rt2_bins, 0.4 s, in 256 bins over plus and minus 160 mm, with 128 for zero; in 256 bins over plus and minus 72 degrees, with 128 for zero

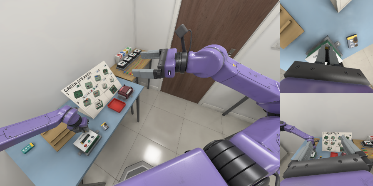R 420 -130 513, 59 78 -21, 81 -57 14, 94. L 461 239 72, 0 0 -100, -9 -100 0, 13. Base. Head -19 48. Camera 124 -26 696, 63 -22 -74, -33 -95 0

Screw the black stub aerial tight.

0 128 128 128 128 128 128 0 128 128 128 128 128 43 230 128 128 128 128 128
